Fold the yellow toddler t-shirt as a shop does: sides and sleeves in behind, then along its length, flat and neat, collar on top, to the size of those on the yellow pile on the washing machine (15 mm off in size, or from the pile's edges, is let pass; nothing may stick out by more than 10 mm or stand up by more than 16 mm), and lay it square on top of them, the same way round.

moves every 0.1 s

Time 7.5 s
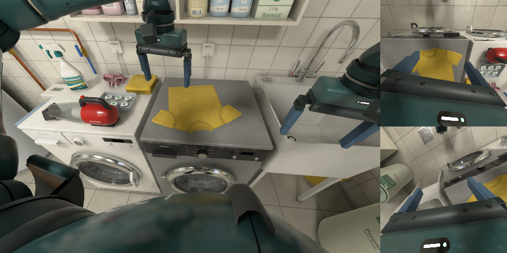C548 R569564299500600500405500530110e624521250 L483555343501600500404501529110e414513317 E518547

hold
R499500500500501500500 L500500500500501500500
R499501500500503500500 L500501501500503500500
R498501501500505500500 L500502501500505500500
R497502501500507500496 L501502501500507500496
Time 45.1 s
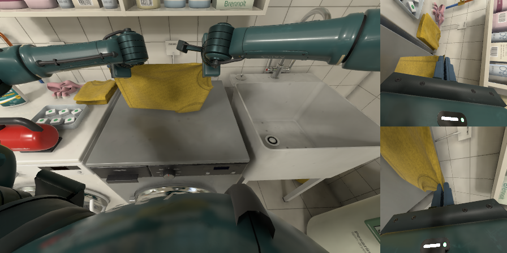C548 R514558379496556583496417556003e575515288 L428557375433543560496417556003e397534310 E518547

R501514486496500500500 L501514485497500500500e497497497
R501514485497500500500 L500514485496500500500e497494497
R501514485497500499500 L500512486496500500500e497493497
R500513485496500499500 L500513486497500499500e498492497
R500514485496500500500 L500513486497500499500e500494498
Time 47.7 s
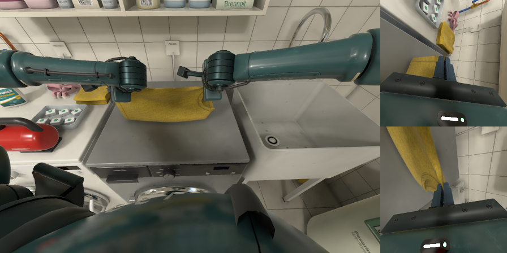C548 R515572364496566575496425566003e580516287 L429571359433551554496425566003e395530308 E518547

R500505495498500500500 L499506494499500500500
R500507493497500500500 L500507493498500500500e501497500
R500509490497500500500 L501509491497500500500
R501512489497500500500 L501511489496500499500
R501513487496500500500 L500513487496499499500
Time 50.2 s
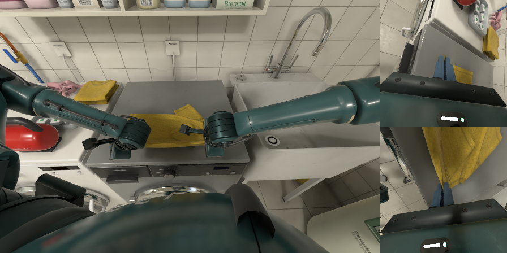C548 R517608327498589546495454589003e584527289 L430607323434568532495453588003e397540311 E518547

R501511487496500500500 L500512487496500500500e503506502
R501509489497500500500 L500510489497500500500e501504502
R501509491498500500500 L500508491497500500500e502505501
R501507493498500500500 L500506494
R500504495 L500504495499500500500
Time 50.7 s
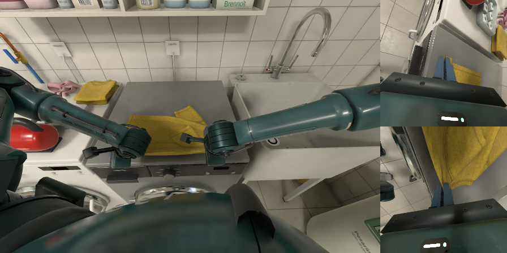C548 R517612322498591542495458591003e585530289 L430611318434569529495457590003e399542312 E518547

R500502497
L500501499
hold
hold
hold
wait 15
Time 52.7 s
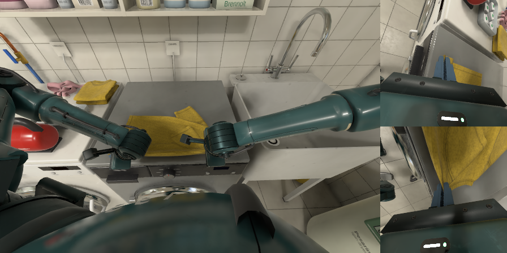C548 R517613321498591542495458591003e585530289 L430612317434569529495457590003e399543312 E518547

R500500500500500500516 L500500500500500500517
hold
hold
hold
hold
hold
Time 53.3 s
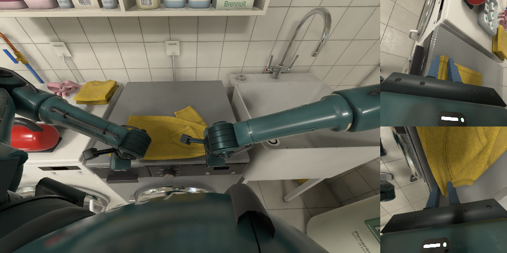C548 R517613321498591542495458591019e585530289 L430612317434569529495457590020e399543312 E518547

R500497498 L502498499
R500495496 L504496497
R500491494 L507495495
R500489492 L509494494
R500487491 L510492493e512496509
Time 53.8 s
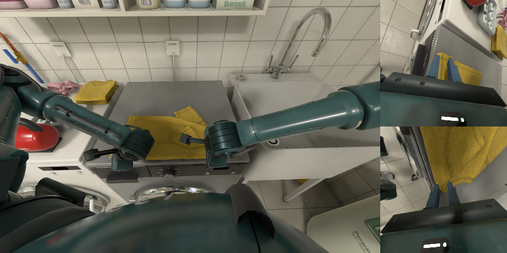C548 R517609318497591542495458590019e586528288 L433609315434569529495457590020e401543314 E518547

R501485492 L510489494e513490510
R503483495 L507487496e509488507
R505483497499501500503e503493496 L504487498e503488502
R506484500498502500500e506488494 L502487500499500498500e497489499
R508485501497502500500 L501486502499500497504
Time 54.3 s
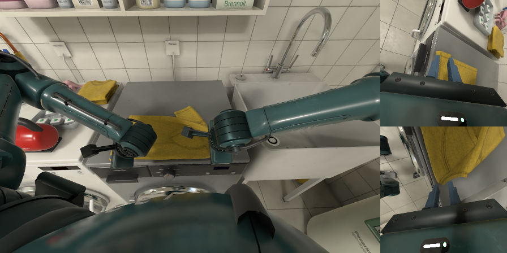C548 R519600316498591541496459591022e588522286 L436602314435571529494458590020e404537316 E518547

R509484502497503500500 L500486503499499496500
R511485503496504500504 L500487505499499495504
R512485505495505500500 L501492504499499496500
R512487506495505500500
R508491504497503500500
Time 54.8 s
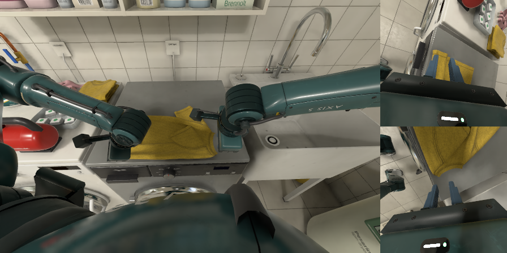C548 R525592318501594534503466594026e593518282 L436598315439575527490459591027e399534312 E518547

hold
R501500500
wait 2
R501500500 L501500501 B500500501
R502500500500501500500 L502500501500501500500 B500500503
R504500499 L504500502 B500501504
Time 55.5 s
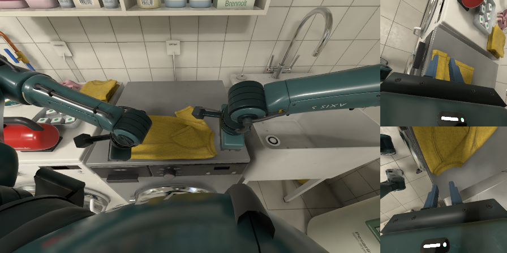C548 R526592318501594533504467594026e594517281 L437598316439575527491459591027e400534313 E518547

R506500498500501499500 L506500502500501500500 B500502506
R507500498500502499500 L507500503500502500500 B500502508
R508500498499502500500 L508501504500502500500 B499502510
R510500497499502500500 L510500505500502500500 B499502512
R512500496500503500500 L512500505500503500500 B499502513
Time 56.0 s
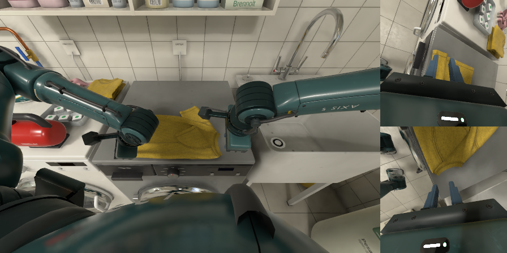C548 R531592317503595532507467594026e597517279 L441598318440574530494459591027e404533316 E518547

R513500496500503500500 L513500505500503500500 B500503515
R514500496500503500500 L514500505500503500500 B500503516
R515500495500504500500 L515500506500504500500 B500504518
R516500495500504500500 L516500506500504500500 B499504519
R517500494500504500500 L518500506500504500500 B499504520
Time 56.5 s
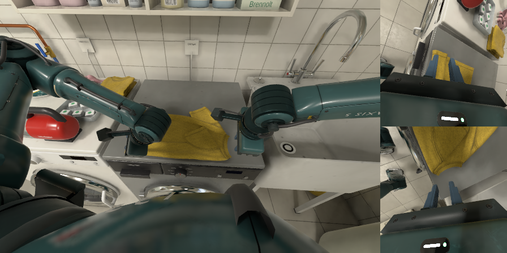C548 R538592315504594533513467594026e603517275 L448598320442574533500459591027e411533320 E518547

R517500493500504500500 L519501506500504500500 B499504521
R519500493500504500500e512497488 L520500507500505500500 B499504522
R519500493500505500500 L520500506500505500500 B499504523
R519500491500505500500 L521500506500505500500 B499505523
R520501490500505499500 L522500505500505500500 B499505524
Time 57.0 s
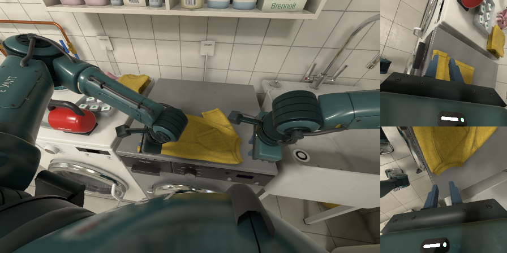C548 R548592310507594532521467592026e611517268 L460598324445574538508459591027e423533325 E518547

R520500490500505499500 L522500506500505499500 B499505525
R520499490500505500500 L522500505500505499500e520497505 B499505525
R520500490500505500500 L523500505500505500500 B499505525
R519500490500505500500 L523500504500505500500 B499505524
R519500489499505500500 L522501504500505500500 B500504524
